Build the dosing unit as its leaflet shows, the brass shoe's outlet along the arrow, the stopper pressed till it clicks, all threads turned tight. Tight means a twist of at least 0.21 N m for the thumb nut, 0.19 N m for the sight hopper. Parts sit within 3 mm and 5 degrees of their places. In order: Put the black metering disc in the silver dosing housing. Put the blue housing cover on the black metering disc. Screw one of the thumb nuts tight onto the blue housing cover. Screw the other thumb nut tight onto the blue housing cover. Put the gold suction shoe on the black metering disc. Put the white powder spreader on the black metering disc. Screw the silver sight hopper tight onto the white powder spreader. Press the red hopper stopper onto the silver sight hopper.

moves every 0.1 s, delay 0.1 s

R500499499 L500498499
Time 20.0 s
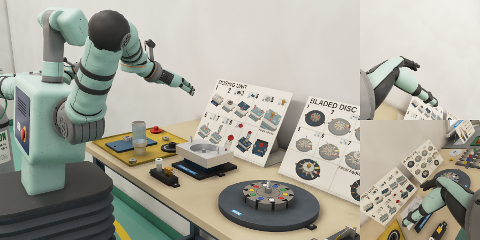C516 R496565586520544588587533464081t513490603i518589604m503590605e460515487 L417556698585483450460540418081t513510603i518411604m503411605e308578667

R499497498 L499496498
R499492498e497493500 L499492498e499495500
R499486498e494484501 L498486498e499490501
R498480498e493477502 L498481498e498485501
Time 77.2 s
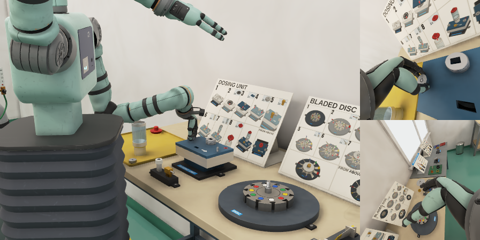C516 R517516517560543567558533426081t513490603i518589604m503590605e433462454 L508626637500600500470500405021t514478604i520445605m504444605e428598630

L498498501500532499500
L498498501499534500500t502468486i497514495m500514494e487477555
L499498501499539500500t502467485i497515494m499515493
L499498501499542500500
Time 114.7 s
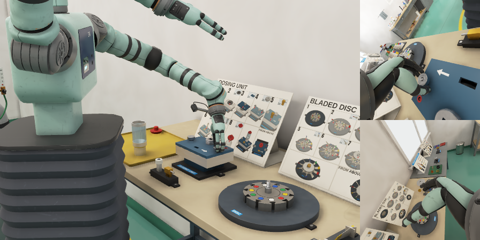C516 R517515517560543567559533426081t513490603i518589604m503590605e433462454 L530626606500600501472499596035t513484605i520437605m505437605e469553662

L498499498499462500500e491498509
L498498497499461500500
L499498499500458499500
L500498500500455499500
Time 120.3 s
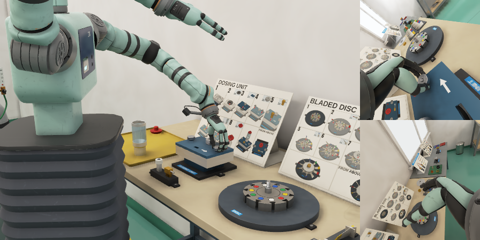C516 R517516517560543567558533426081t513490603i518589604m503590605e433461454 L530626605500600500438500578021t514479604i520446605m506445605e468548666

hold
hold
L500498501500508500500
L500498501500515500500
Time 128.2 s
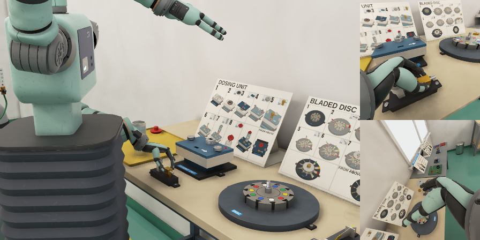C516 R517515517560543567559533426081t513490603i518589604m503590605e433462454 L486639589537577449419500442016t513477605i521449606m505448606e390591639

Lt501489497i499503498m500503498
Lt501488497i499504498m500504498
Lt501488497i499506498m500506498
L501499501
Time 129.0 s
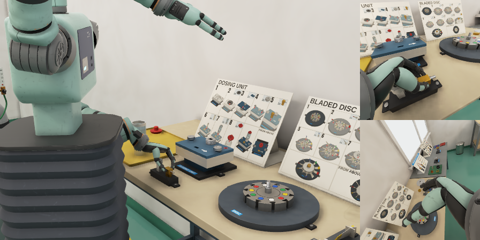C516 R517515517560543567559533426081t513490603i518589604m503590605e433462454 L486639590537577449419500442014t513475605i520448605m506448605e390591639

hold
L500490500
L501481501
L504473504e504496511
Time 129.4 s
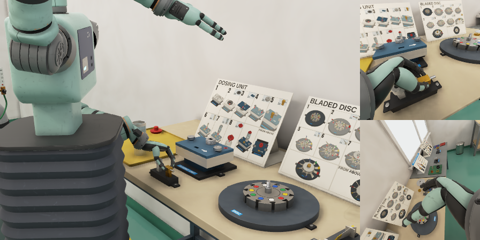C516 R517515517560543567559533426081t513490603i518589604m503590605e433462454 L486637590537578449419500441014t513475605i520449605m506448605e390591638

L509469510e509496515
L518471520
L527475529
L531477534
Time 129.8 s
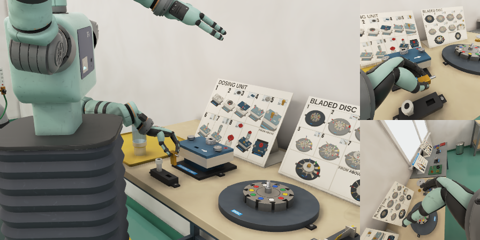C516 R516515517560543567559533426081t513490603i518589604m503590605e433461454 L492625596537578449419500441014t513475605i520449605m506448605e393589645

L531478534e528487532
L529479533
L527482530
L518494521
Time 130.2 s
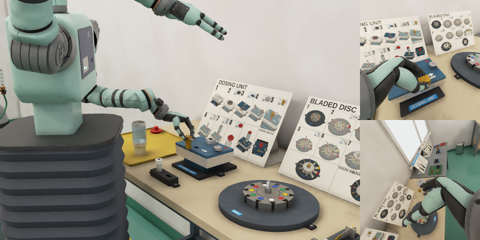C516 R517515517560543567559533426081t513490603i518589604m503590605e433461454 L505616611537577449419500441014t513475605i520449605m506448605e405584658

L509505511
L503506504
hold
hold
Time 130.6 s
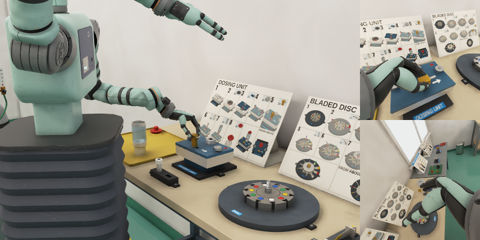C516 R517516517560543567558533426081t513490603i518589604m503590605e433461454 L509618616537577449419500441014t513475605i520449605m506448605e409582661

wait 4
L499498499
hold
hold
hold
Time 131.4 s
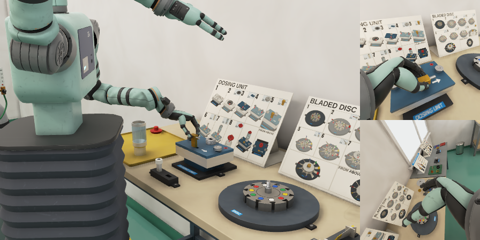C516 R517515517560543567559533426081t513490603i518589604m503590605e433461454 L509618615537577449419500441014t513475605i520449605m506448605e409582661

L504498503500501502500
L508498506499501503500
L506499504499501502500
L502500501
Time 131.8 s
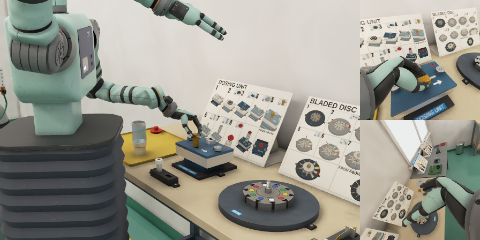C516 R517515517560543567559533426081t513490603i518589604m503590605e433461454 L511617617535578448419497442014t513475605i520449605m506448605e411581663

L500501500
L499502499
L499503499
L499503500
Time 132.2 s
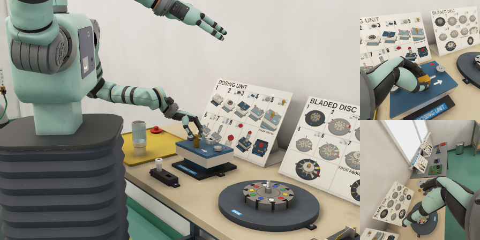C516 R517516517560543567558533426081t513490603i518589604m503590605e433461454 L511619617534578448418497442014t513475605i520449605m506448605e412581663

hold
L499500500
hold
hold
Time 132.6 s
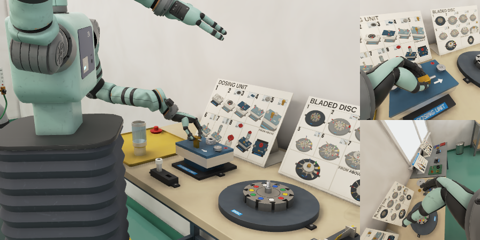C516 R517516517560543567558533426081t513490603i518589604m503590605e433461454 L511620617534578448418497442014t513475605i520449605m506448605e412581662

L500505499
L500512499
L499512500
L499509500i499505499
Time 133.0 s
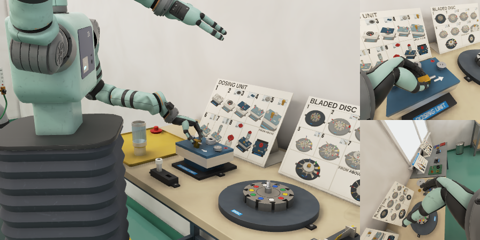C516 R517516517560543567558533426081t513490603i518589604m503590605e433461454 L511624617534578448418497442014t513475605i520449605m506448605e412582661

L499505500
hold
hold
Lt500494498i500503499m499503499
Lt500501500i500500499m500501500
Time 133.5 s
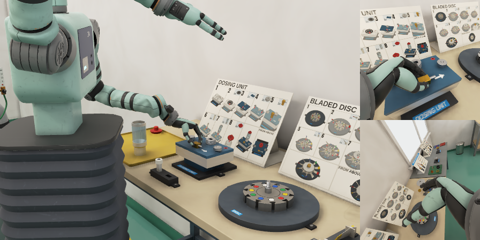C516 R517515517560543567559533426081t513490603i518589604m503590605e433461454 L511626617534578448418497442014t513475605i520448606m506448605e411583660

Li500499500m500499500
Lt500501500i500498500m500498500
Lt500501500i500497500m500497500
Lt500502500i500497500m500496500
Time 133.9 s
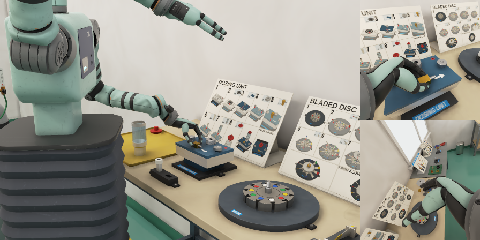C516 R517516517560543567559533426081t513490603i518589604m503590605e433461454 L511626617534578448418497442017t513477605i520447606m506448605e411583660

Lt500506500i500493500m500491500
Lt500505500m499491501
Lt500503500m499491501
hold
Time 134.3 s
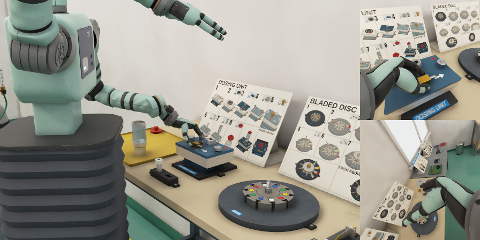C516 R517515517560543567559533426081t513490603i518589604m503590605e433461454 L511626617534578448418497442027t513481605i520441605m506442604e411583660

Lm499494501
hold
Lm500496501
L501500500m500497501
hold
L500499500m500498502
L499494502e501496505
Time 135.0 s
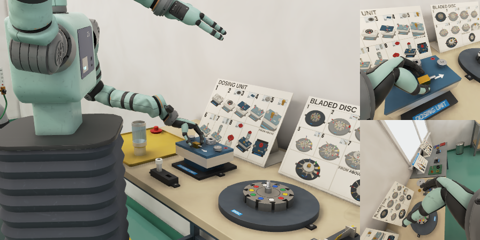C516 R517515517560543567559533426081t513490603i518589604m503590605e433461454 L511626617534578448418497442031t512482605i520440605m505438605e411583660

L496487505m500499502e499491510
L486483502503501501500t500501500i500499500m500501500e493490511
L471483493508503504500m500502499e486492507
L458487483513506506500t500503500i500497500m500500499e483496501
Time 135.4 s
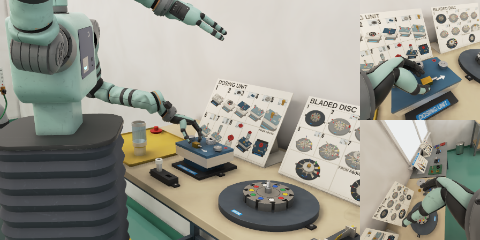C516 R517516517560543567558533426081t513490603i518589604m503590605e433461454 L508622618533579449418498443031t512482605i520439605m505437607e410580664

L450491475516507508500e481502494
L450497473515507508500t500503500i500497500m500498500e480507487
L454504474513506507500e479509483
L463510480510504505500e482507485
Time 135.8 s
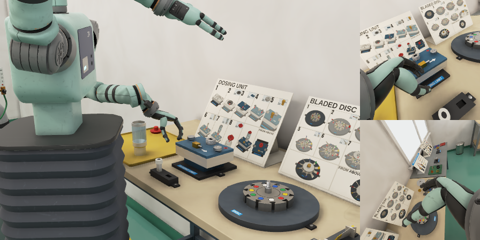C516 R517515517560543567559533426081t513490603i518589604m503590605e433461454 L488619610521591465413500450035t512484605i520436606m505437606e401581661

L476514487505502503500
L488512494
L496505498
hold
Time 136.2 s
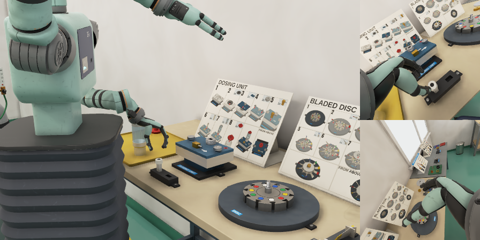C516 R516515517560543567559533426081t513490603i518589604m503590605e433461454 L476624604515595473412500453037t512485605i520435606m505436606e395583656

L500499500
hold
L500502499
L501508498
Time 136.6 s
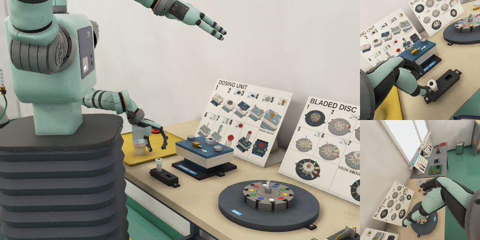C516 R517515517560543567559533426081t513490603i518589604m503590605e433461454 L476625603515595472412500453037t512485605i520435606m505436606e394583656

L502513497
L503517496
L503517496t500494500i500506500m500506500
L502514497
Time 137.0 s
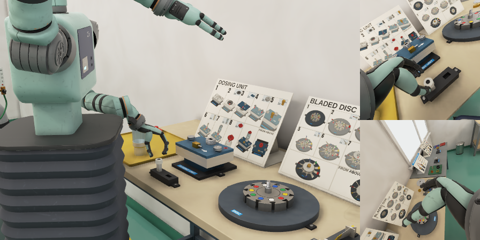C516 R517515517560543567559533426081t513490603i518589604m503590605e433461454 L477630602515595472412500453037t512485605i520435606m505436606e395584655

L501508498t500494500i500506500m500506500
L500503499t500495500i500506500m500506500
Lt500495500i500506500m500506500
Lt500495500i500506500m500506500
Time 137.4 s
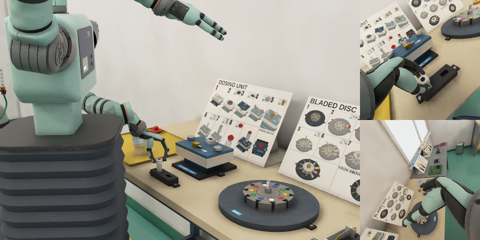C516 R517515517560543567559533426081t513490603i518589604m503590605e433461454 L477635601515595472412500453023t512479605i520443606m505443606e396585653

Lt500499499i500502499m500502499
Lt501494498i499503499m500503498
Lt501488496i499504498m500505497
Lt501485496i499505498m500506497
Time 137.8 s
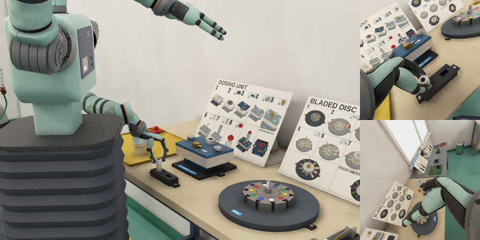C516 R517515517560543567559533426081t513490603i518589604m503590605e433461454 L477635601515595472412500453021t512479605i521446605m505445606e396585653

hold
L500493500t501487497i499506499m499507498e503498504
L500484500
L503475501
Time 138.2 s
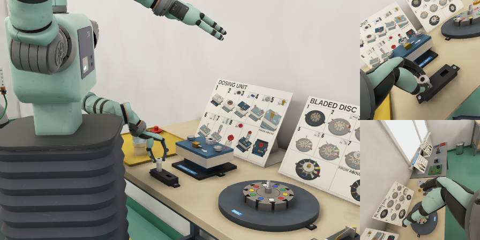C516 R517515517560543567559533426081t513490603i518589604m503590605e433461454 L477634601515595472412500453020t513477604i520446605m505445605e396585654

L509468503
L519466506
L532467510e530504505
L539468513
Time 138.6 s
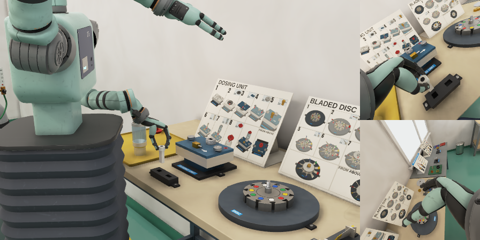C516 R516515517560543567559533426081t513490603i518589604m503590605e433461454 L482622603515595472412500453019t513477604i520446606m505445606e399585654

L542468515
L542468516
L540468516e542494508
L538474521e537489512
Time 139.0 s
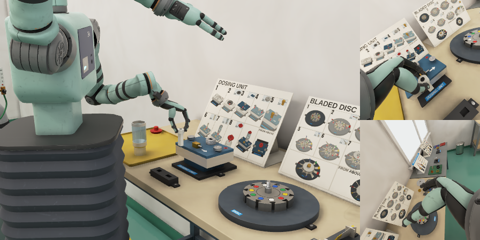C516 R517516517560543567558533426081t513490603i518589604m503590605e433461454 L499608610514595472412500453019t513477604i520446606m505445606e416586656

L535484528
L534495530
L537506526
L531514519
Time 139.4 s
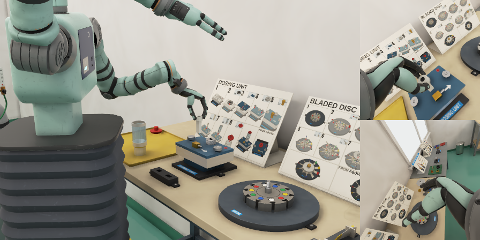C516 R517516517560543567558533426081t513490603i518589604m503590605e433462454 L516601621514595472411499453019t513477604i520446606m505445606e429581662

L518518510
L507515504
hold
hold
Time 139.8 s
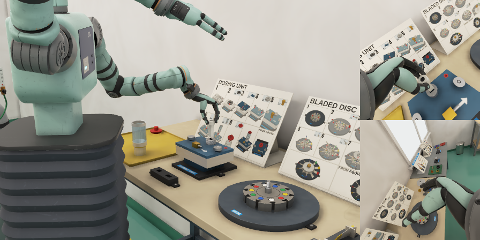C516 R517516517560543567558533426081t513490603i518589604m503590605e433462454 L526608627514595472412499453019t513477604i520446606m505445606e433580662

L498499499500501500500
Lt500488497
hold
L499499500501501499500
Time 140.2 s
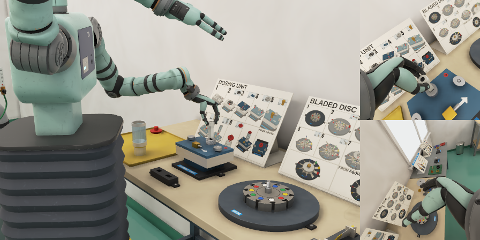C516 R517515517560543567558533426081t513490603i518589604m503590605e433462454 L525609626514595472411500454019t513477604i520446606m505445606e433580662

L498499499504503499500
L498500498504503499500
L498500499
L499501500
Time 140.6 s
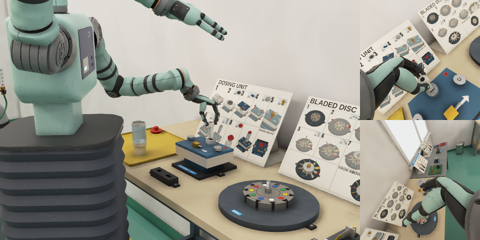C516 R517516517560543567558533426081t513490603i518589604m503590605e433462454 L525609626514596475410502457019t512477604i520446606m505445606e433580662

L499502500
L499503499
L499504499
L499503500
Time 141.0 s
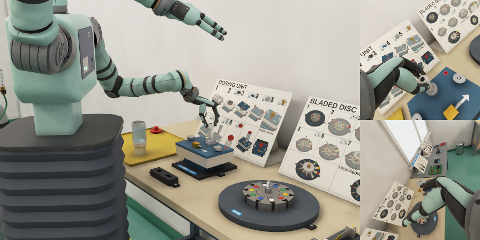C516 R517516517560543567558533426081t513490603i518589604m503590605e433462454 L525611626514596475410503457019t512477604i520446606m505445606e432581662

hold
hold
hold
hold
L499506499
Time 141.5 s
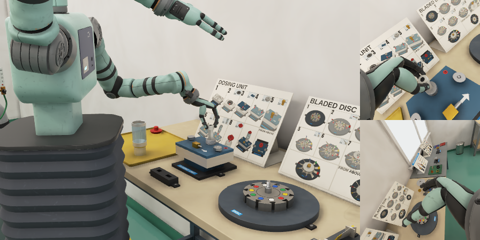C516 R517516517560543567558533426081t513490603i518589604m503590605e433462454 L525612626514596475410503457019t512477604i520446606m505445606e432581661

L499513499
L499516500
L499516500
L499513500
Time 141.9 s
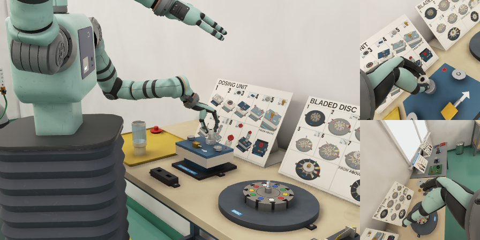C516 R517516517560543567558533426081t513490603i518589604m503590605e433462454 L525618626514596475410503457019t512477604i520446606m505445606e430583660

L499509499
L499504500
L499500500
hold
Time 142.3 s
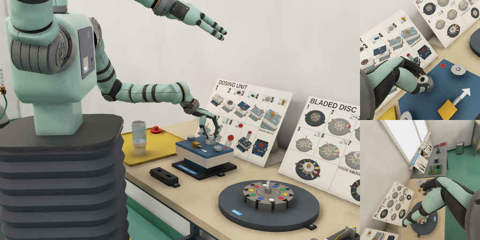C516 R517516517560543567558533426081t513490603i518589604m503590605e433462454 L525622626515596475410503457019t512478604i520446606m505445605e430583659

hold
Lt500491498i499505499m501505499
Lt500497499i500502499m500502499
Lt500501500i500499500m500499500
Lt500501500i500498500m499498500
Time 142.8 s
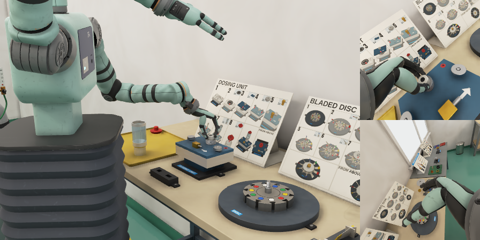C516 R517516517560543567558533426081t513490603i518589604m503590605e433462454 L525622626515596475410503457021t512479605i521446605m505445605e430583659

Lt500501500i500498500m500497500
Lt500502500i500497500
Lt500505500i500493500m500493501
Lt500506500i500493500m500491501
Lt500503500m500490501
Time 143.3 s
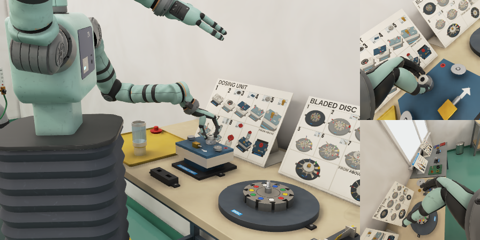C516 R517516517560543567558533426081t513490603i518589604m503590605e433462454 L525622626515596475410503457026t512481605i521442606m505443605e430583659

Lm500497500
Lm500501500
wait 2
Li499500500
L499496500
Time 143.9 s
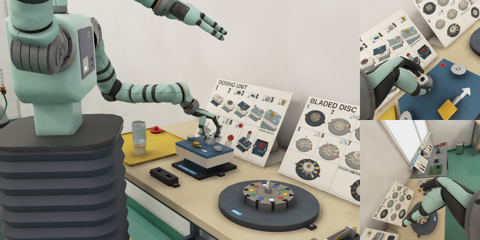C516 R517516517560543567558533426081t513490603i518589604m503590605e433462454 L525622626514596475410503457035t512484605i521437605m505437606e430583659

L498490501
L496483503500501500500t501502500i500498500m500498500
L488480507501503501500
L479481511502505501500t500502500
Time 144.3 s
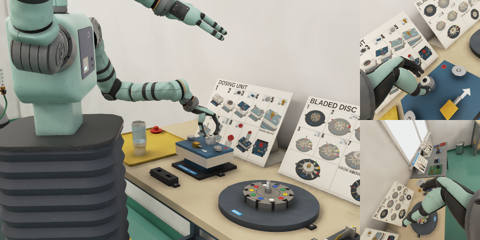C516 R517516517560543567558533426081t513490603i518589604m503590605e433462454 L524618627514596475409503458036t512485605i520436605m505436606e429582660

L473486514503507501500t500503500i500497500m500497500
L470490514503507501500i500498500
L470492514503507502500t500505500i500496500m500496500
L471492516503508502500t500502500i500498500m500499500e476472522
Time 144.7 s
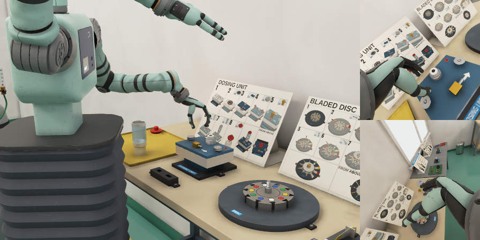C516 R517516517560543567559533426081t513490603i518589604m503590605e433462454 L513612633511597478406503466042t513488605i520433605m505433606e420575669

L472492517503508501500t500505500i500495500m500495500e476469521
L472492517504508502500t500502500i500498500m500498500
L473492518504508502500t500506500i500494500m500494500
L473492519503508501500t500502500i500498500m500498500
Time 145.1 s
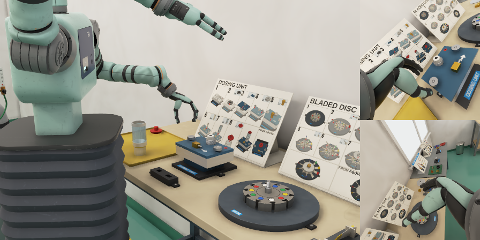C516 R517516517560543567559533426081t513490603i518589604m503590605e433462454 L501610640506598482403502478050t513492605i520429605m505429606e409562678

L471492520503508501500t500506500i500494500m500494500
L469492521504508501500t500503500i500498500m500497500
L463491520505510501500t500506500i500494500m500494500
L456489518506512501500t500503500i500497500m500497500
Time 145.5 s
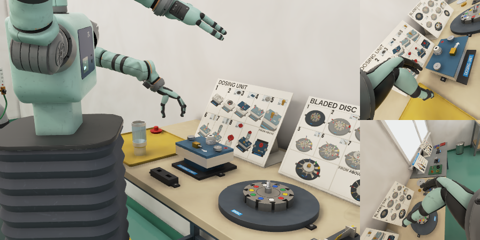C516 R517515518560543567559533426081t513490603i518589604m503590605e433462454 L488606649503599487401502490060t512496605i520424606m505424606e398546683

L450489515506512501500t500505500i500495500m500496500e462454493
L448491511506512501500t500504500m500497500e455468485
L451496508506511501500e448493475
L458503506505509501500e446520466
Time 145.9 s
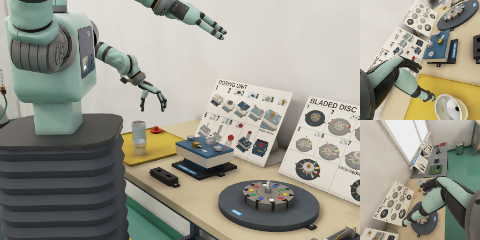C516 R517515518560543567559533426081t513490603i518589604m503590605e433461454 L467602656501600495400501509070t512502605i520419606m505420606e380526680

L474510502503506500500e463531470
L490515499e483530481
L499510499e495519491
Le498507497
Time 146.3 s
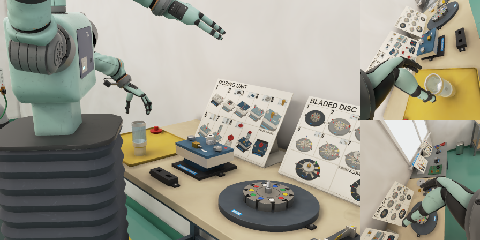C516 R516515517561543567559533426081t513490603i518589604m503590605e433461454 L454606658501600500402501518072t512503605i520419606m505419606e364537668

hold
L501499499
hold
hold
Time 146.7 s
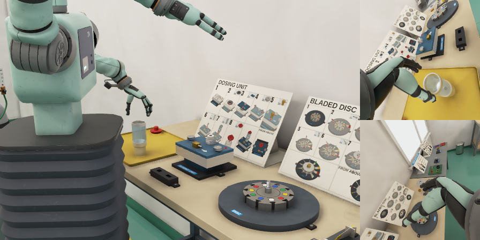C516 R517515518560543567558533426081t513490603i518589604m503590605e433461454 L455607658500600500402500518072t512503605i520419606m505419606e364538667

L500505499e499510496
L500512499e497520491
L500516499e499521491
L501517499t500498500i500502500m500502500e501517494
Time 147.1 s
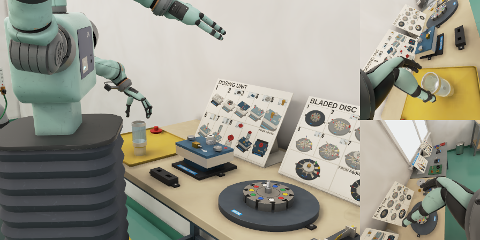C516 R516515517560543567559533426081t513490603i518589604m503590605e433462454 L454611658500600500402500518072t512503605i520419606m505419606e363545664

L501515499t500496500i500504500m500504500e502511497
L501511499e502509497
L500506499t500496500i500504500m500504500e501505498
Lt500496500i500504500m500504500e501501500
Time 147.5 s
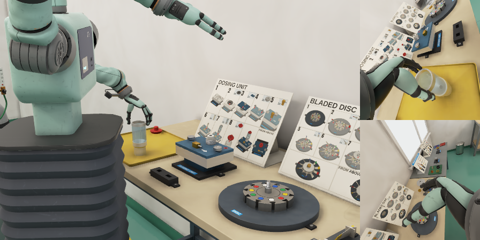C516 R516515517560543567559533426081t513490603i518589604m503590605e433461454 L455617658500600500402500518065t513500605i520422606m505422606e364549663

Lt500496500m500504500
Lt500496500i500504500m500505500
Lt500496500i500504500m500505500
Li500504500m500505500
Lt500501500i500504500m500500499
Lt500494500i500502500m500503499
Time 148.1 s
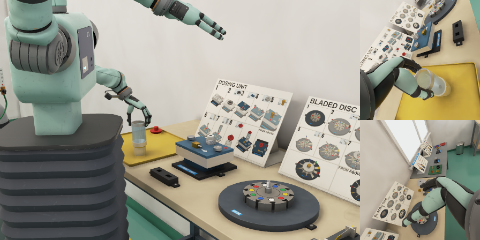C516 R516515517560543567559533426081t513490603i518589604m503590605e433461454 L454618657500600500402500518054t513495605i520428606m505428606e364549663

L500497500t501485499i500505499m500507498
L501489500t501477497i499508499m500510498
L504480500500499500500t501479498e500491504
L516473501500494500500t501478497i499511499m500512498e506499506
